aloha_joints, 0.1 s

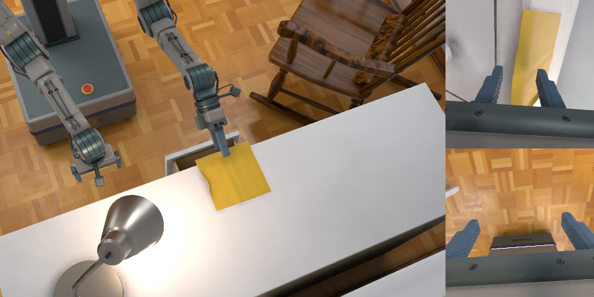R joints 41 -20 56 -15 -99 11, 692 -22 660, 0 0 -100, 0 -100 0, 110. L joints 35 8 84 9 -58 89, 828 309 840, 87 0 -49, 49 0 87, 45. Torso joints 611. Camera 1299 -22 2216, -32 22 -92, 39 92 9
[0.608, 0.145, 1.462, 0.152, -1.005, 1.550, 0.41, 0.721, -0.354, 0.978, -0.267, -1.723, 0.199, 1.00, 0.611]

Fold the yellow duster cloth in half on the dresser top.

[0.540, 0.148, 1.487, 0.156, -0.789, 1.551, 0.36, 0.720, -0.354, 0.977, -0.267, -1.723, 0.199, 1.00, 0.611]
